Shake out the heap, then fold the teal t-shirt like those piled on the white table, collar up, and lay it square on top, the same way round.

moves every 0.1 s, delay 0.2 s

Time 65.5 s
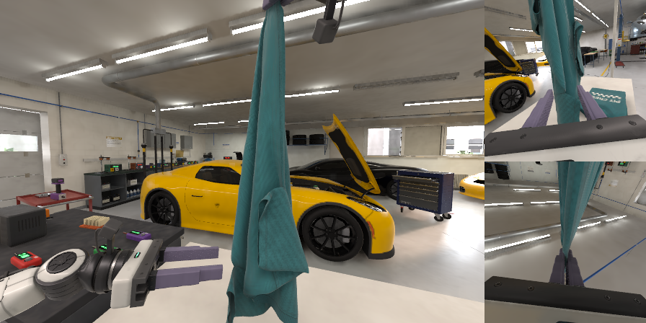C503 R512419342471458586405500468004e552483221 L485563335595512529529498404057e365563265 E523503

L487502528500487501500e500497500
L487498527501487500500e499495500
L487493526502487498500e499494500
L487489523503489497500e500494501
L489484520505491495500e499495500
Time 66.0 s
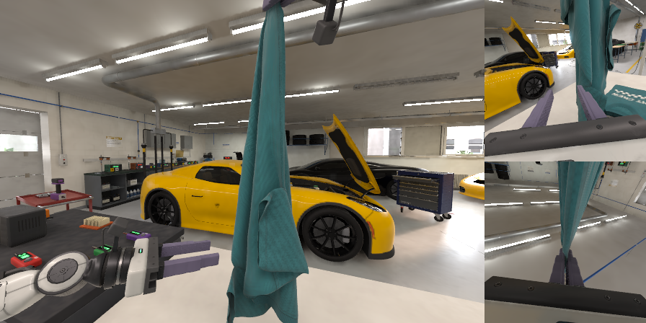C503 R512419342471458586405500468004e552483221 L478564350585514550551498414057e365562266 E523503

R499500500 L492481515506492494500e500497501
L495478509507495493500e500497501
L498476503507498492500e500496500
Re501502501 L501476498507501492500e500494501
L506478492506504493500e500495501
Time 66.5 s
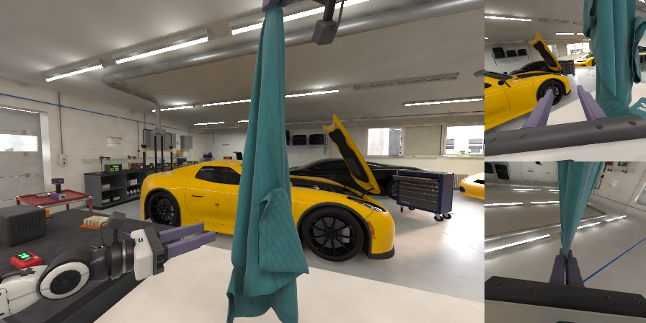C503 R512419342471458586405500468004e552482220 L474555358579499562562500421057e365560266 E523503

L510481486506508494500e501496501
L512483481506511495500
L516488474504513496500
L517495473502513498500
L516499473502514500500
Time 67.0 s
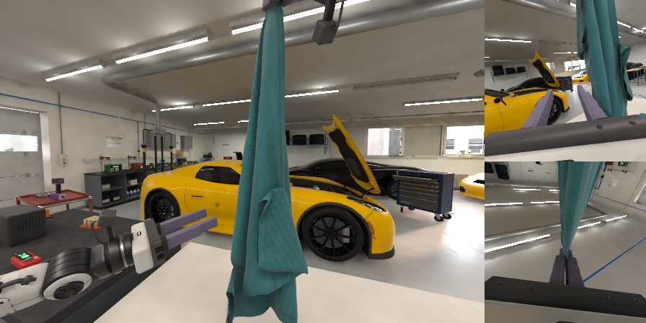C503 R512419342471458586405500468004e552483221 L479544352584483551552502415057e366557267 E523503

L515504472501514502500e500498503
L514509473499513503500e501500503
L513511474498512504500e501500503
L511515476498512505500
L509516478498511506500
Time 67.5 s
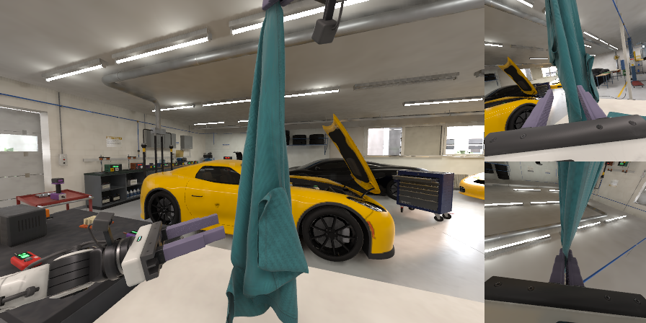C503 R512419342471458586405500468004e552483221 L487545337594485529530504405057e366555268 E523503

L506516482497509507500
L505515484497507507500
L504514487498506506500
L502512490498505504500
L501510493498503503500
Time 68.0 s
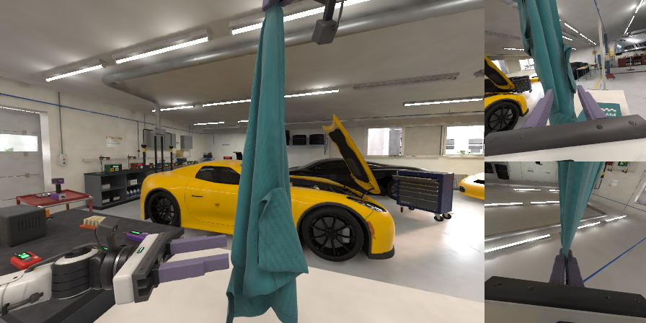C503 R512419342471458586405500468004e552483221 L491554326599497513513502401057e366554269 E523503

L501506495499502503500
L501502497
L500501499
hold
hold
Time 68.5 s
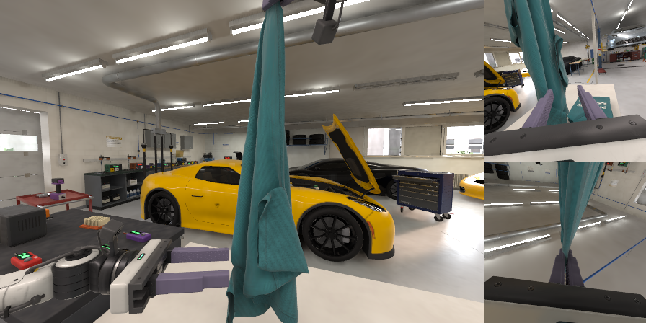C503 R512419342471458586405500468004e552483221 L491557323600502509509500400057e366554269 E523503

hold
L502500500500500500495
L505500500500500499483
L508500500
L511500500500501499471
L513500501
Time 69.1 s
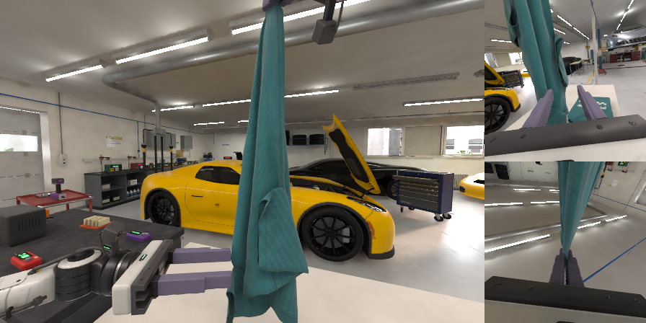C503 R512419342471458586405500468004e552483221 L493558323600501508508500400057e367554271 E523503

L514500501500500499500
L514500501
L514501501
L515500502
L515500502
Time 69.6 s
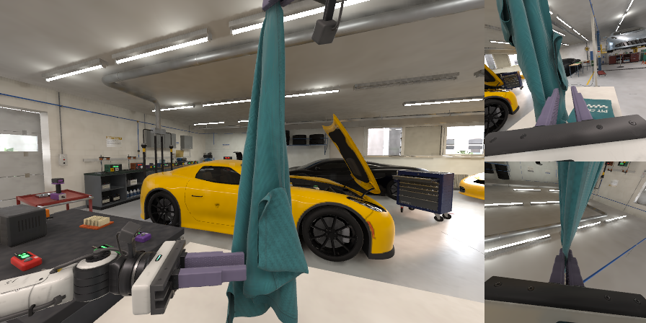C503 R512419342471458586405500468004e552483221 L501558324600500508508500400028e370556278 E523503

L514500501
L514500501
L514500502
L514500502
L514501501
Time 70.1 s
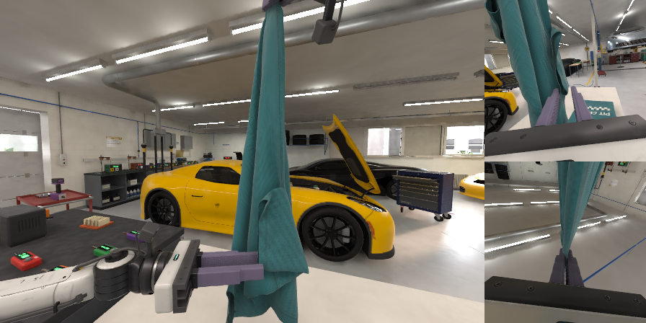C503 R512419342471458586405500468004e552483221 L509558325600500508508500400028e374558285 E523503

L514501501
L514500502
L514500501
L513500501
L512500501
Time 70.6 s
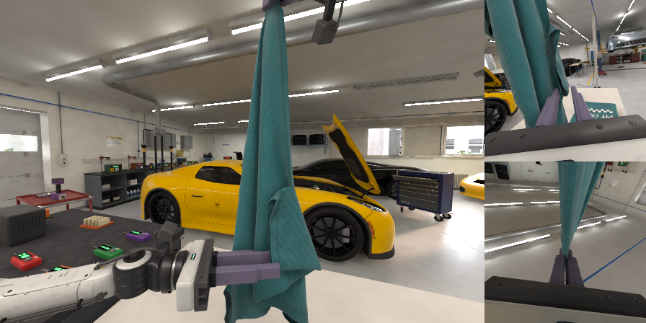C503 R512419342471458586405500468004e552483221 L516558325600500508508500400028e379559292 E523503

L509500500
L506500500
hold
hold
L500500500
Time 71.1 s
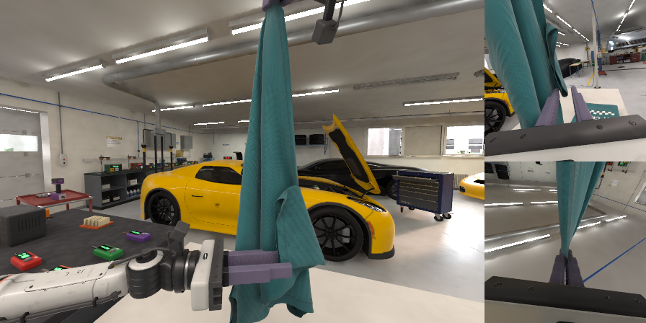C503 R512419342471458586405500468004e552483221 L521558326600500508508500400028e382559296 E523503

hold
hold
hold
hold
hold
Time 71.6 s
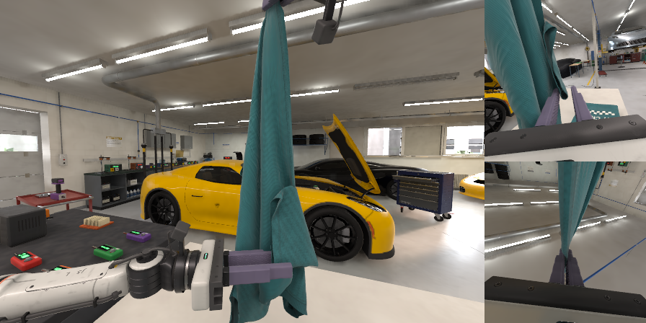C503 R512419342471458586405500468004e552483221 L521558326600500508508500400028e382559296 E523503

hold
hold
hold
hold
hold
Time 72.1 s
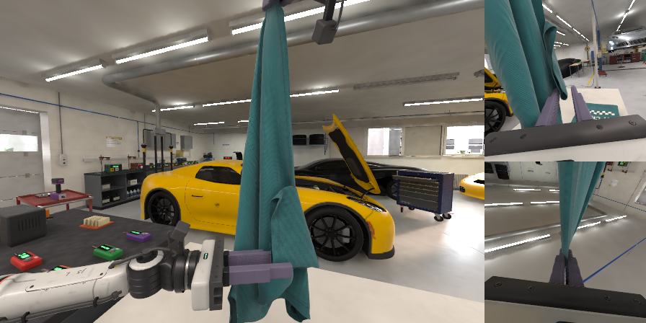C503 R512419342471458586405500468004e552483221 L521558326600500508508500400028e382559296 E523503

hold
hold
hold
hold
hold
hold
